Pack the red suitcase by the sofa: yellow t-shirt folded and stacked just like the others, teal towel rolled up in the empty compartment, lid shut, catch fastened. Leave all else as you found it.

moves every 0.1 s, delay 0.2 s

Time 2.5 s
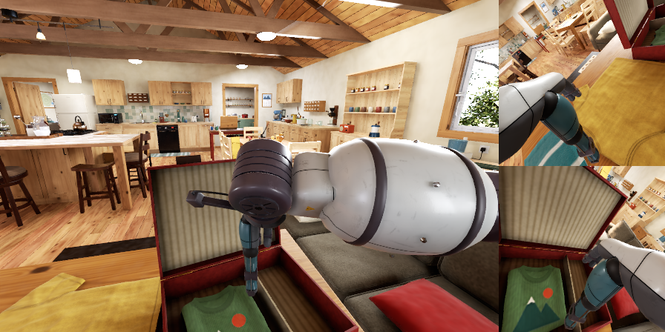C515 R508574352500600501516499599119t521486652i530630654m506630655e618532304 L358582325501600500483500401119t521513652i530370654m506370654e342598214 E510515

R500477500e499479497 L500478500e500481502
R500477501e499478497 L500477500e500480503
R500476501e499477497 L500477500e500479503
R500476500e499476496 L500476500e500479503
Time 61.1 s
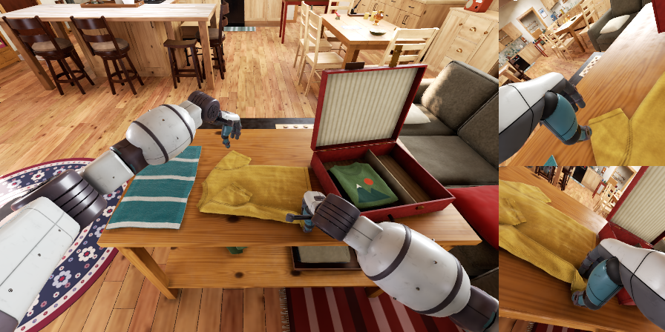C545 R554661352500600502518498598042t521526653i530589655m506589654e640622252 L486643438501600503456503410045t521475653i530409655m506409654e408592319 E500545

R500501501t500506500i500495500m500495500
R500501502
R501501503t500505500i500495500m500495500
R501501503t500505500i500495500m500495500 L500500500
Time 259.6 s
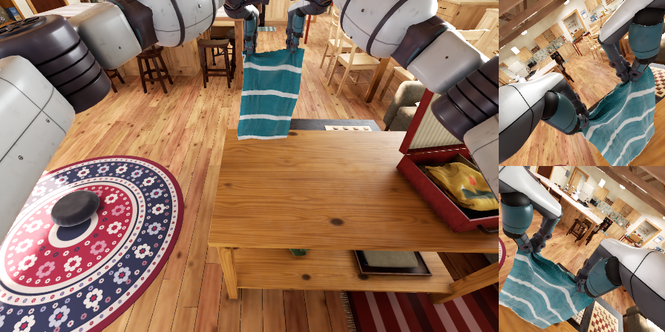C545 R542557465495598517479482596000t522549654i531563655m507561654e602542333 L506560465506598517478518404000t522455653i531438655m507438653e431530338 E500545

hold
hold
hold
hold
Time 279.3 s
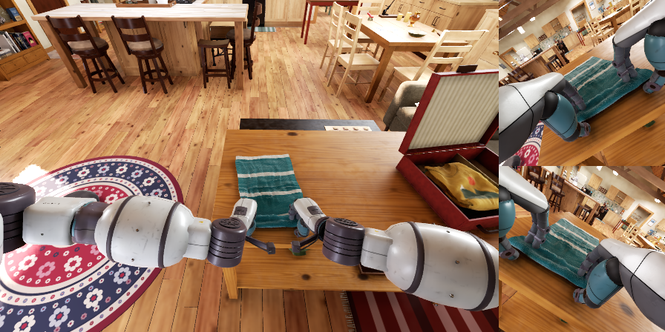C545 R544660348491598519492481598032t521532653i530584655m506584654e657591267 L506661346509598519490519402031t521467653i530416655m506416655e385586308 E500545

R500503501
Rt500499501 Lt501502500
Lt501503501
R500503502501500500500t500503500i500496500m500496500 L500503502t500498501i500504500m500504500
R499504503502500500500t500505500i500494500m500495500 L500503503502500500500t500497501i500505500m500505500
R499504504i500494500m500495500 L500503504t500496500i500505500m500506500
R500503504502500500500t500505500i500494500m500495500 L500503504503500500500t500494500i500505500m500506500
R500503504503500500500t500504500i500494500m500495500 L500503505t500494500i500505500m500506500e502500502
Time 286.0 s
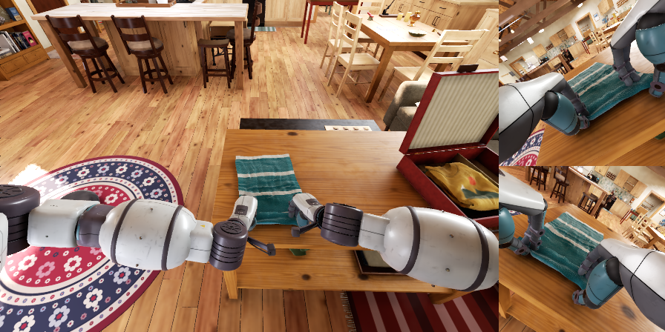C545 R544660350491599507491492599039t521528654i529587655m506587655e656588271 L506660351509595529491529405000t523457654i530436655m507440653e386588307 E500545

hold
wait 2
Rt500505500i500496500m500497501
R500503502500501500500t500506500i500494500m500496501
R500503503501501500500t500506500
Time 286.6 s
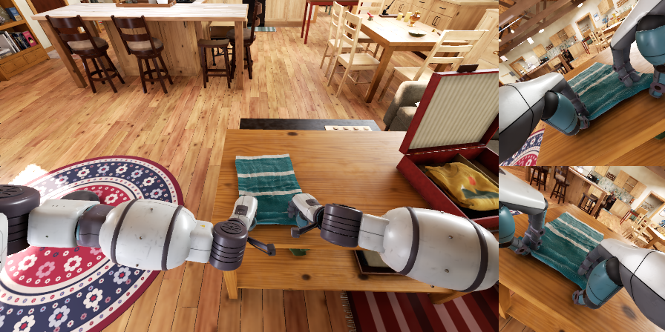C545 R544660350491599507491492599038t521529654i530586655m505587654e656588271 L506660351509595529491529405000t523457654i530436655m507440653e386588307 E500545

R500504503501500500500t500505500i500494500m500495500
R501503502t500505500i500494500m500495500
R501503502501500500500t500505500i500494500m500495500
R500503503t500505499i500493499m500495500
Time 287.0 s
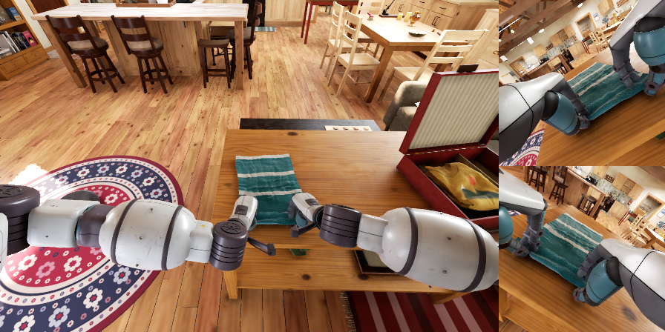C545 R544660351491599509491490599026t522535654i530580655m506582654e656589272 L506660351509595529491529405000t523457654i530436655m507440653e386588307 E500545

R500503503501500500500t500505499i500493499m500495500
R500503503t500505500i500494500
R501503502501500500500i500495500m500496500
R500503502t500503500i500495500m500496501
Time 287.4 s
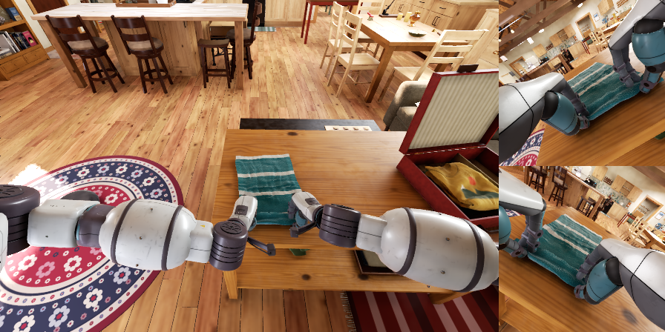C545 R544660353491599511491488599012t522541653i530572655m506576654e655590271 L506660351509595529491529405000t523457654i530436655m507440653e386588307 E500545

R500503502501500500500t499505500i500494500m500496501
R500503503t499506500i500494500m500496501
R500503503501500500500i500493499m500495500
R500503503t499502499i500493499m500495500
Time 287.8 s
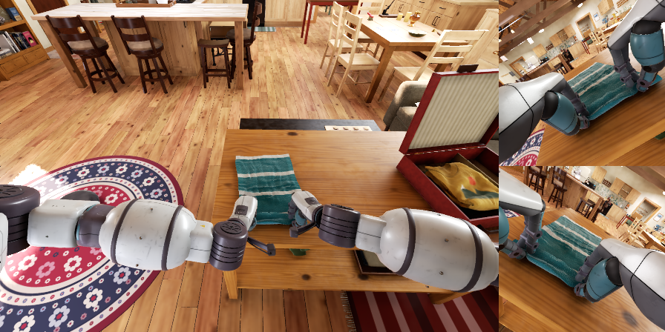C545 R544660354491599513491486599005t522543654i530567655m506571655e655590271 L506660351509595529491530405000t523457654i530436655m507440653e386588307 E500545

R500504503501500500500i500495499m500495500
R501504504501500500500i500498499m500495500
R501504503501500500500m500495500
Rm500495500
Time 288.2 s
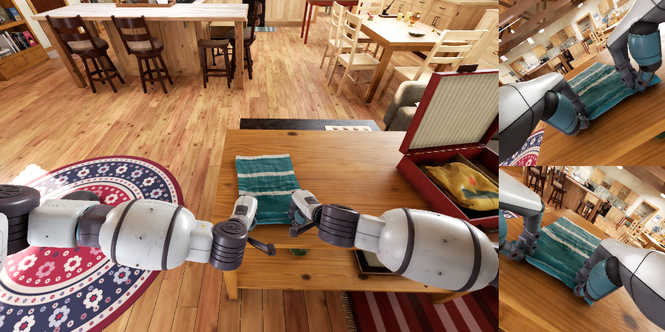C545 R544660355491599515491485598004t522541654i530564655m506567655e655590272 L506660351509595529491530405000t523457654i530436655m507440653e386588307 E500545

R500504501t500513497i499494498m500498499
Rt502526492i499487495m501495497
Rt504538485i498479490m501491494
Rt504540483i498477489m501490494
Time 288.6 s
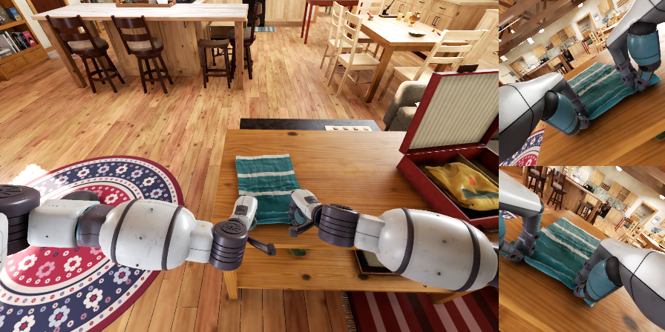C545 R544660355491598515491484598000t522541654i530560654m506563654e655591272 L506660351509595529491530405000t523457654i530436655m507440653e386588307 E500545

hold
Rm501492496
Rt505539483
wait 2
R501502501 L499500501499500500500
R501501501499500500500 L499499501497500500500
R501499501498500500500 L499497502494500501500
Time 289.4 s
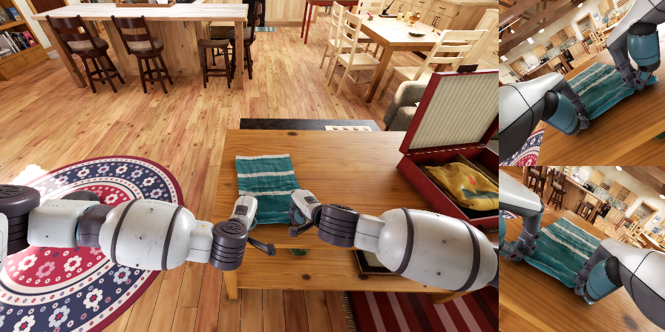C545 R544660355491598515491484598000t521543654i530559654m507560653e655591272 L506660351509595529491530405000t523457654i530436655m507440653e386588307 E500545

R501497500497500500500 L499496503492500501500e499487506
R501494500496500500500 L500494504491500500500e499485506
R500493501496500500500 L500493504490500500500e498485506
R500492501496501500500 L499494503489500500500e498486506
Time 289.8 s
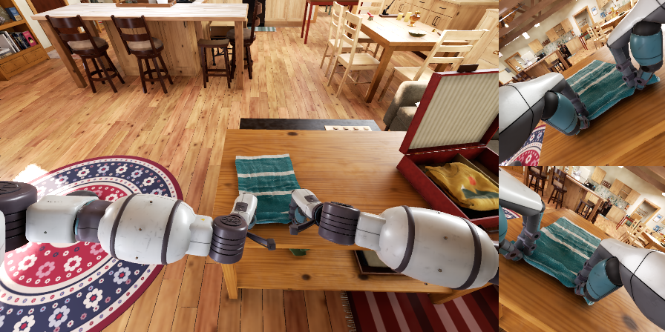C545 R544659355491599513491486599000t521543654i530559654m507560653e655590272 L506660351508597522491523403000t523457654i530436655m507440653e385585308 E500545

R500494501495500500500 L499494504489500500500e499486506
R500493502493500500500 L500494504489500500500e499486505
R500494503490500500500 L500494505489500500500e500487505
R500495504489501500500 L500496504489500499500e501488506
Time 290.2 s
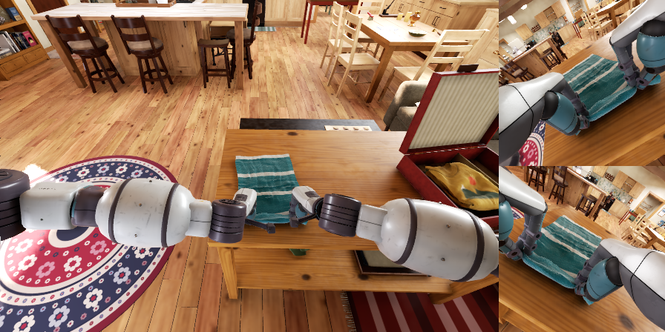C545 R544656355491599507492492599000t521543654i530559654m507560652e655588274 L506657352509599508491509401000t523457654i530436655m507440653e385580311 E500545

R500495505489501500500 L499496505489499499500e501489506
R500494506489501500500 L500494506489499500500
R501495506489500500500 L500494506489500500500
R501496507489500501500 L500496506489500500500
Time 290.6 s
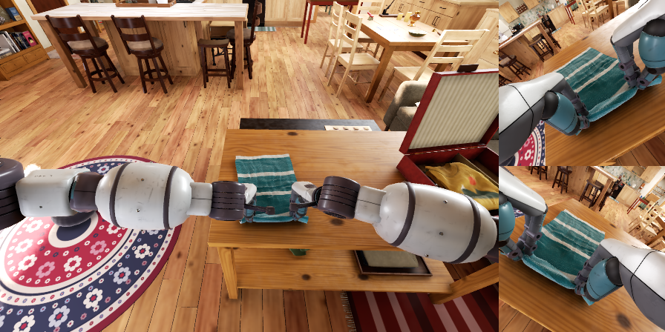C545 R544654356491599492492508599000t521543654i530559654m507560652e653584280 L506655353510599492492493401000t523457654i530436655m507440653e385574313 E500545

R500497507489501501500 L499497506489499500500
R500497507490501500500e493494514 L500497506490499500500
R501498506492500500500e494494512 L500497506492500500500
R501498505494500500500 L500498505494500499500
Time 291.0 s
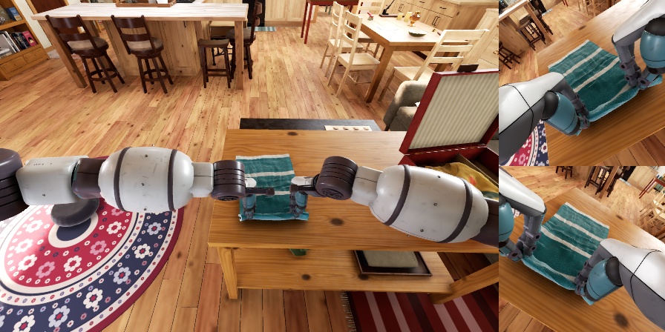C545 R544652358490597477493522597000t521543654i530559654m507560652e650583285 L506653355509597477492478403000t523457654i530436655m507440653e387571315 E500545

R500499503496500500500 L499499503495500500500
R500499502498500500500
hold
hold
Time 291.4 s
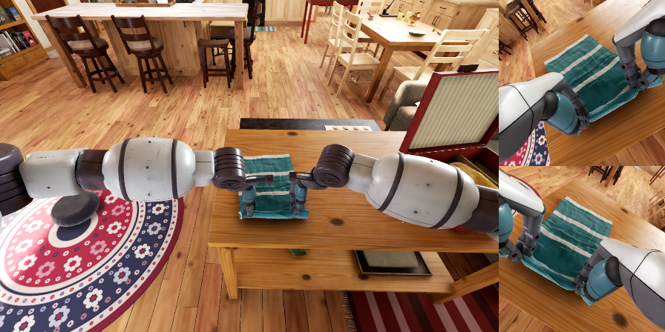C545 R544651359490595470493530595000t520543654i530559654m507560652e649582288 L506652356510595469492470405000t523457654i530436655m507440653e388570316 E500545

hold
R500500501498500500500 L500500501498500500500
R500500503496500500500 L500500503496500500500
R500499505494500500500 L500499506494500500500
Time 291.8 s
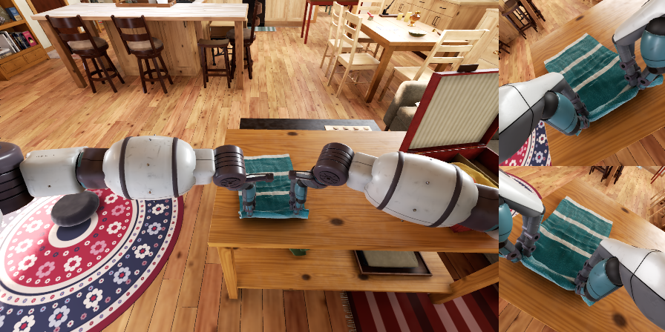C545 R544651359490594469493531595000t520543654i530559654m507560652e649582288 L506652356510594468492469405000t523457654i530436655m507440653e388570317 E500545

R501500507492500500500 L500499507492500500500
R500500508490500500500 L500499508490500500500
R500500509489500500500 L500500508489500500500e509495507
R500500510489500500500 L500501510489500500500
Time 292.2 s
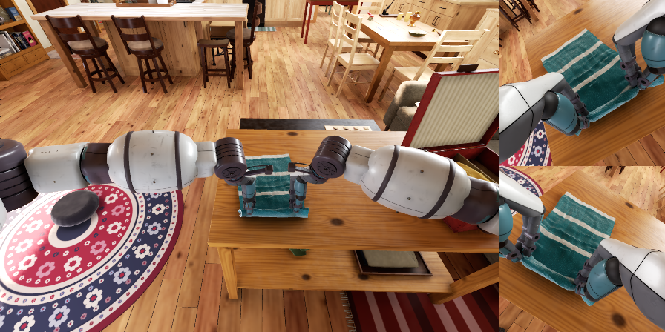C545 R544651361490591461493539592000t520543654i530559654m507560652e647581290 L506652358510591461492461408000t523457654i530436655m507440653e389569318 E500545

R500500510489500500500 L500500510489500500500
R500502510488500500500 L500501510489500500500
R500502510489500500500 L500501510489500500500
R501502511489500500500 L500502511489500500500
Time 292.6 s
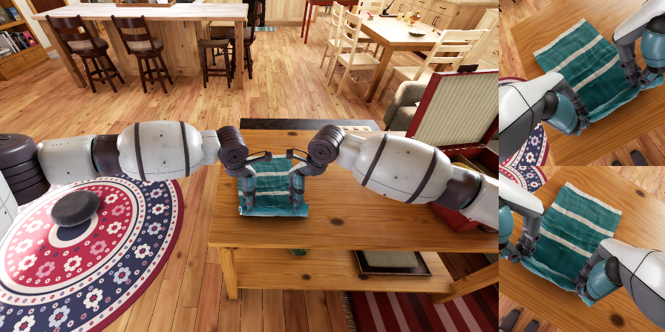C545 R544651364489583445493554584000t520544654i530559654m507560652e640582298 L506652361510583445492446416000t523457654i530436655m507440653e394568321 E500545

R500503511489500500500 L500504511488500500500
R500504511489500500500 L499505511489500500500
R500506511489500500500 L500506511489500500500
R501506511489500500500 L500506510489500501500
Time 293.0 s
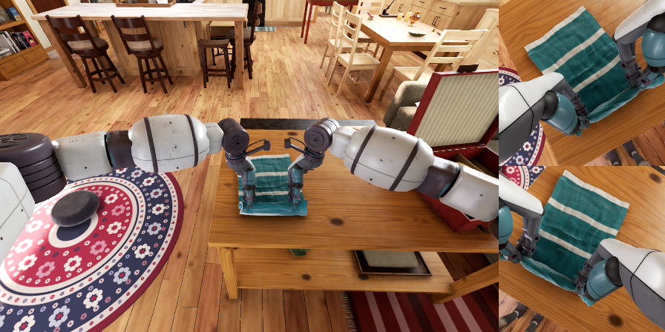C545 R544652368489573433493567574000t520544654i530559654m507560652e634583304 L506653365510573433492433426000t523457654i530436655m507440653e400570323 E500545

R500507510490500500500e481500515 L500507510490500501500
R500507509493500499500 L500507509493500500500
R501506509495500499500 L500506509495500500500
R500507508497500500500 L499507508496500500500
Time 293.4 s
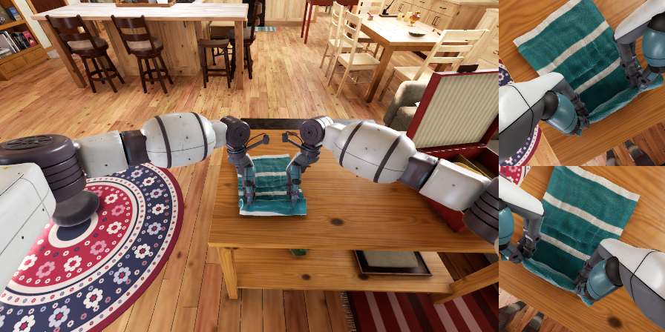C545 R544654371489564424493576565000t520544654i530559654m507560652e628584308 L506655368510564424493424435000t523457654i530436655m507440653e406573325 E500545

R500507508497500500500 L500507508497500500500
R500507507 L500507507498500500500
R501506506498499500500 L500506505498500501500
R501505504498499500500 L500505503
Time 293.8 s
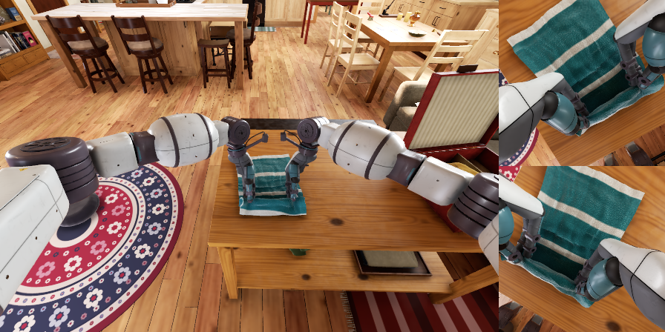C545 R544656375489560421494579561000t520544654i530559654m507560652e623585312 L506657372510560421492421439000t523457654i530437655m507440653e410575327 E500545

R500503502 L500503502499500500500
R500501501
L499500501
hold
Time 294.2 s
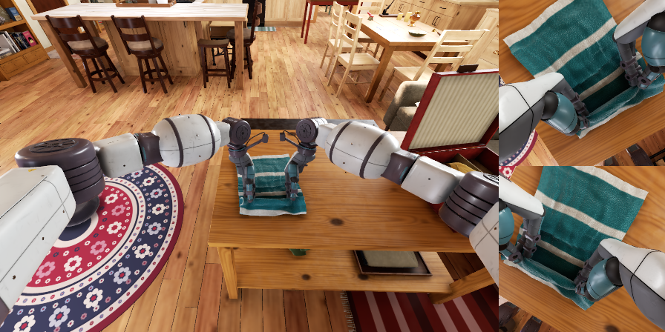C545 R544658376490558419493580559000t520544654i530559654m507560652e620586313 L506659373510559420493420441000t523457654i530436655m507440653e413576327 E500545

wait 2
Rt505534486i498482491m500495497 L500500499t503464486i498522490m500506497
R500499499t503519493i499497498m499504500 L500499499t501480492i499507496m499496499
R500498498t502501499i500513501m499515502 L499498499t499498498i499489500m499486501
R501497498t501493500i500518501m500516502 L499497499t499505499i499489499m500485501e499495502
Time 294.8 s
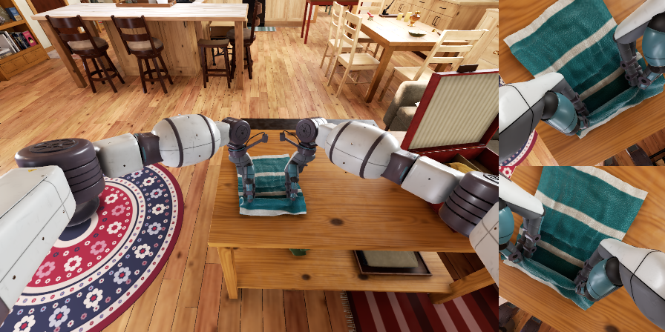C545 R544658376490559420493580559000t520545653i530560654m506561652e620586313 L506659373510559420493420441000t523457654i531436655m506439653e413576327 E500545

R501497499t502490500i500518500m500516502 L500497498t499508500i500486499m500484502
R500499499i500511499m500515502 Lm500486503
R500500499t500497500i500503500m500513502 L501500499t500503500i500496500m500487502
Rm500512502 L500500499m500488502
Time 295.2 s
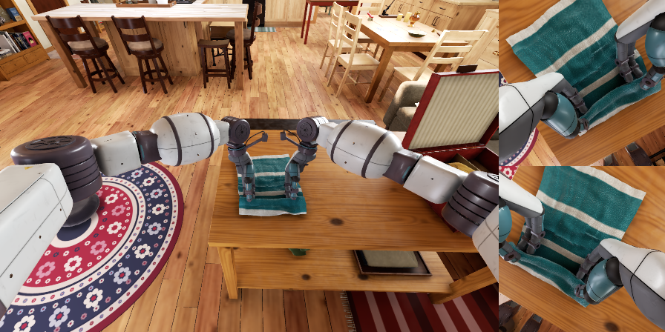C545 R544656376490559420493580560019t522538653i530580654m506574653e621585313 L506657373510559420493420440018t521462653i530421654m506426653e412575328 E500545

R500501500m500511503 L500500499
R500501500t500501500i500499500m500511503 L500501499m500490503
R500501500m499510504 Li500501500
Lm500492503
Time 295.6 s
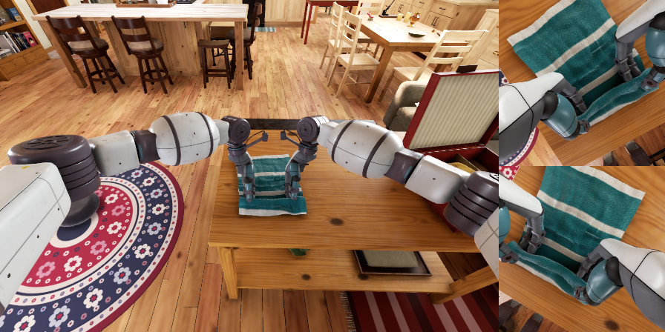C545 R544655375490559420493580560021t521537653i530579655m506578653e621585313 L506656372510559420493420440020t522462653i530421654m506422653e412574328 E500545

Rm499509503
Rm499508503 Lm499493503
hold
Rm500507502 L501502502
R500503503m500506502 L500502503
R500503505 L500502504m500494502
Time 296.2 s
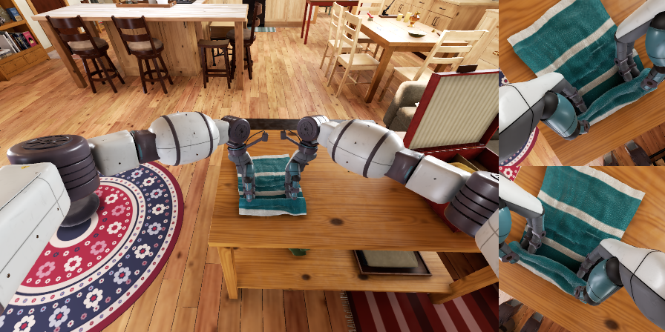C545 R544655375490559420493580560021t522538653i530579655m506580655e622585313 L506656372510559420493420440021t522462653i530422654m506421655e412574328 E500545

R500502506m499506502 L500502506
R500502507m499505501 L500502508m500495502
R500501509 L500501509
R500501510 L501500509
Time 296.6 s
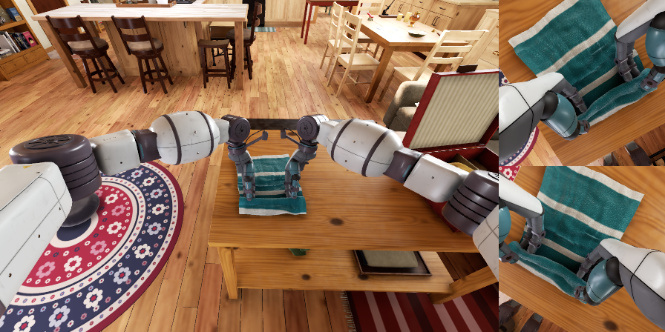C545 R544655377490559420493580560021t522538653i530579655m506580655e620585314 L506656374510559420493420440021t522462653i530422654m506420655e413574328 E500545

R500500509 L501499509m499496501
R500499509m500503501 L500499509
R499498509 L500498509m500498500
R499497509m500502500 L500497508m500499500
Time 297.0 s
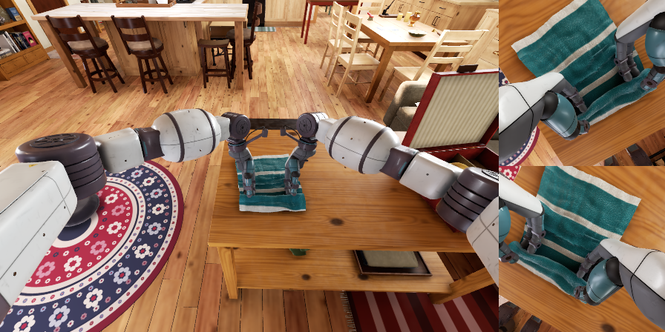C545 R544654380490559420493580559021t522538653i530579655m505581655e618584315 L506655377510559420493420441022t522462653i530422654m505419656e415574329 E500545

R500496508m500501500 L501496507m500500499
R500495507m501499499 L500495507m500502499
R500494505m501497499 L500493506m500503499
R500493504m500496499 L500493504m500503499
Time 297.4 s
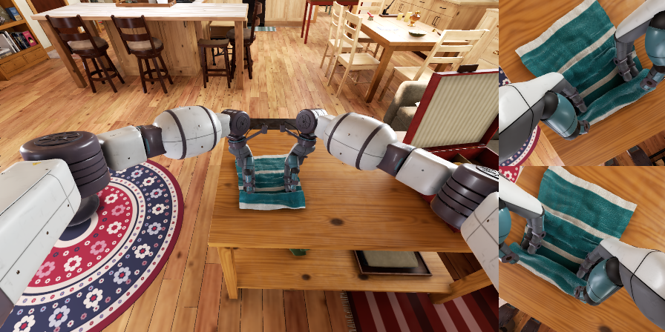C545 R544653383490559420493580559022t522538653i530579655m505582656e616583317 L506654380510559420493420441022t522462653i530422654m505418655e417573330 E500545

R500493503 L500493503
R500493502 L500493502
R500494502 L500494502
R500494501 L500495501
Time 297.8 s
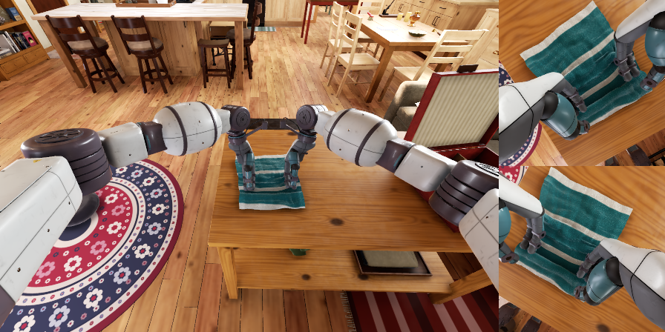C545 R544650384490558420493580559020t522538653i530579655m506578655e615582318 L506651381510559420493420441021t522462653i530422654m505421654e417572330 E500545

R500496501 L500497500
L500498500
L500499500
hold
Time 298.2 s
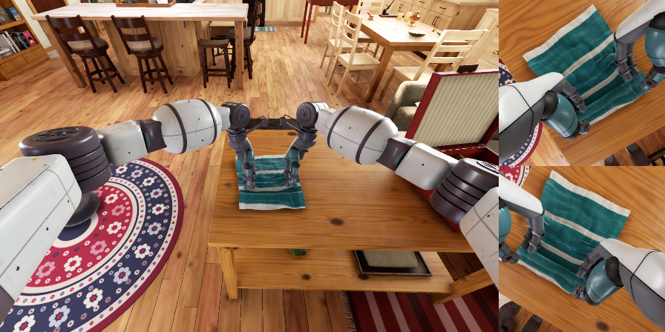C545 R544648385490559420493580559020t522538653i530579655m506578655e615581318 L506649381510559420493420441021t522462653i530422654m505421654e417571330 E500545

hold
hold
R500498498502500500500t500496500i500504500m500504500 L500499499502500500500t500505500i500495500m500496500
R499497497504500500500t500492500i500507500m500507500e511495496 L500497499504501500500t500508500i500491500m500492500
R500495495508500500500t500489500i500510500m500510500e517495492 L500495498507501500500t500511500i500489500m500489500e487491498
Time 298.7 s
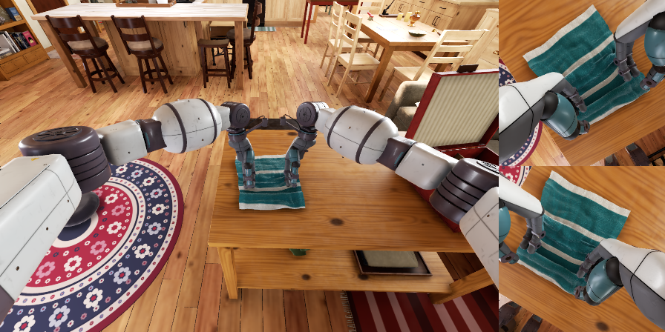C545 R544648384490559420493580560021t521537653i530579655m506579655e616581318 L506649381510559420493420440022t522463653i530421654m505421654e417571330 E500545

R499494494510499500500t500489500i500511500m500511500e519496489 L501494497510501499500t500512500i500489500m500489500
R499494492512499501500t500489500i500511500m500511500e522498486 L501494496512501499500t500512500i500489500m500489500
R499495492512499501500t500489500i500511500m500511500 L500495495513501499500t500512500i500489500m500489500
R500496491513499501500t500488500i500511500m500511500 L500496495513501499500t500511500i500489500m500489500
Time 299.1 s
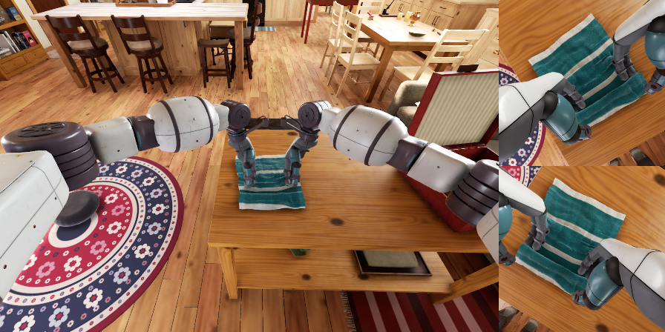C545 R544646383491569428492571570047t521524653i530592655m505592655e623579314 L506647381509569428491429431049t521477653i530407654m505407654e410568329 E500545

R499495492513498501500t500491500i500509500m500509500 L501495496513501499500t500508500i500492500
R499497492513498501500t500494500 L501497495513501500500
R499499492513499501500 L501498495514501500500
R499499492513499500500 L500499495514502499500
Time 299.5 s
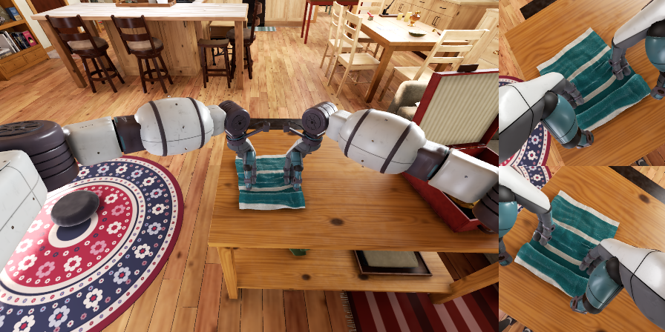C545 R543645380491581442490557581070t521513653i530604655m505603655e632579308 L506646380508581442490443419071t521487653i530396654m505397654e403565326 E500545

R499499492514499500500 L501499494513502499500e485495493
R498498492514498500500 L501499493513501499500e486495494
R498500491513498500500 L502499492513501500500
R498502490513499500500 L502503491513502500500
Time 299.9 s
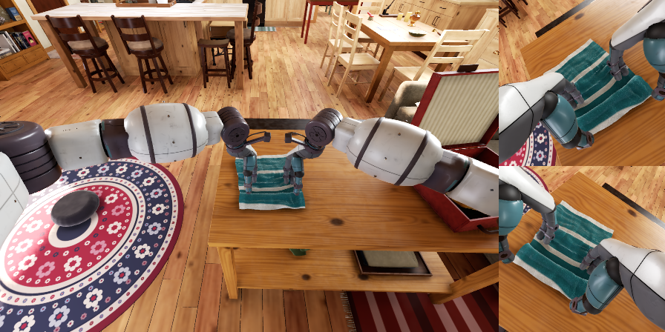C545 R543645378492591458488540591072t521512653i530604655m505604655e639579301 L507646378508590458487459410072t521488653i530396654m505396654e397563324 E500545

R498502491513499500500 L502502492513502501500
R498504490513498500500e512501485 L502505490513502501500
R498507490513498499500e511502485 L502506489514501501500
R498507491513498499500 L502508490514502500500
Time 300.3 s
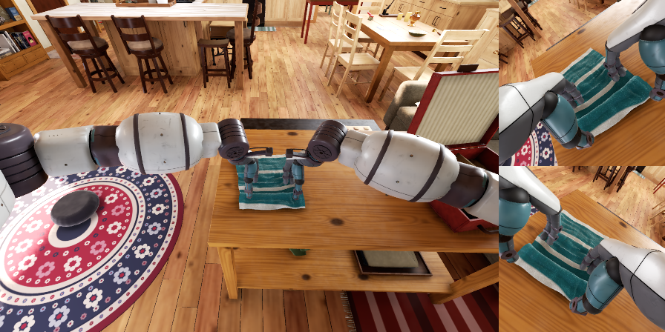C545 R542646375493596473487526596072t521512653i530604655m505604655e643580296 L507646376507596473486474405072t521488653i530396654m505396654e394564322 E500545

R497508492513498499500 L502508491513502500500
R498510493513498500500 L501510492513502501500
R499511494513499500500 L501511493513501501500
R500512495511499500500 L501512495511501500500e498512495
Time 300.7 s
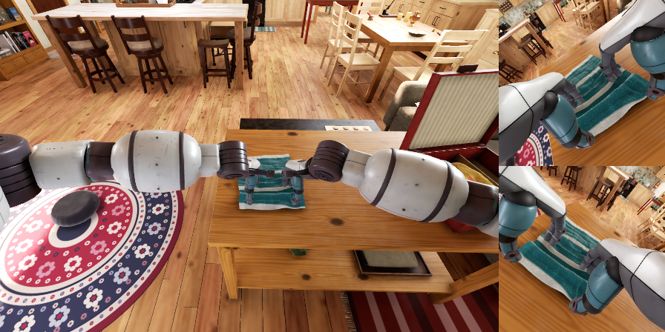C545 R542649373495600493484506599072t521512653i530604655m505604655e648583289 L508650373505600494483495402072t521488653i530396654m505396654e390569319 E500545

R500513497508499499500 L500513497507501500500
R500512499 L500511500504500500500
R499509500502500500500 L500509501502500500500
hold
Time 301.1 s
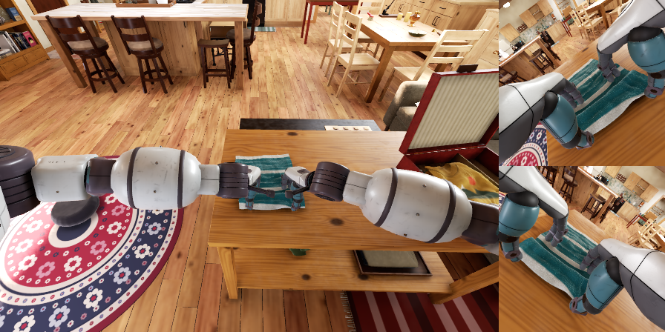C545 R541654372495600505483494598072t521512653i530604655m505604655e649587285 L508655372505600505482506402072t521488653i530396654m505396654e390573317 E500545

hold
L500500499
hold
hold
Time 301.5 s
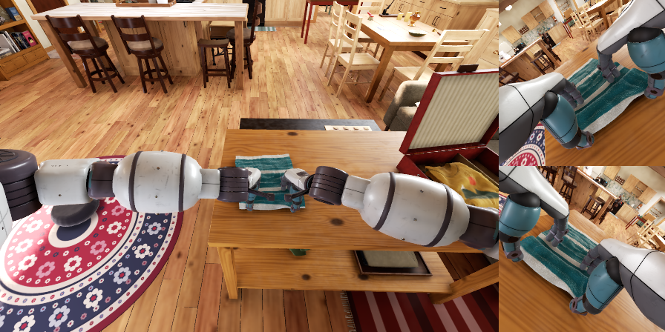C545 R541655372495600506483493598072t521512653i530604655m505604655e649587284 L508656372505600506482507402072t521488653i530396654m505396654e390574317 E500545

R500501501t500497500i500502500m500503500 L500501500t500502500i500498500m501497500
R500502502i500503500 L500502499t500503500i500497500
R500504503 L500503498m500497500
R500505502 L500505498
R500507502 L499506499
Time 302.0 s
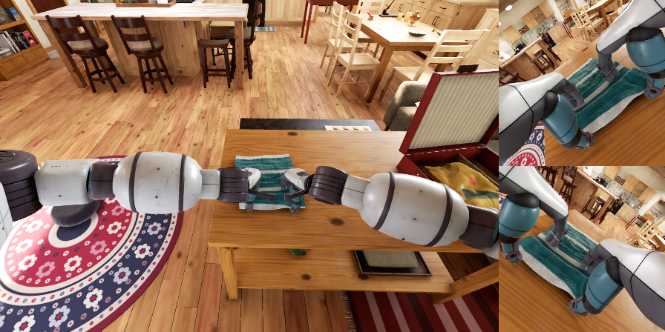C545 R541655372495600506483494598075t521510653i530606655m505606655e648587284 L508656372505600506482507402075t521489653i530395654m506394654e390574316 E500545

R500507501 L500508500
R500507500 L500507500
R500506500e500499500 L500506500
R500505500 L500504500
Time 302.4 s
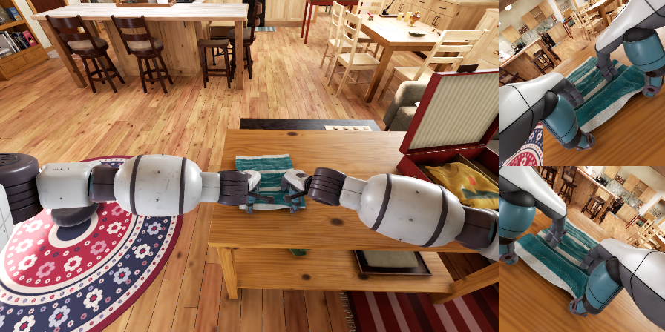C545 R541658373495600506483494598077t521509653i530607655m505607655e648589284 L508659371505600506482507402077t521491653i530393654m506393654e390576316 E500545

L500503500
R500502499
hold
L500500500
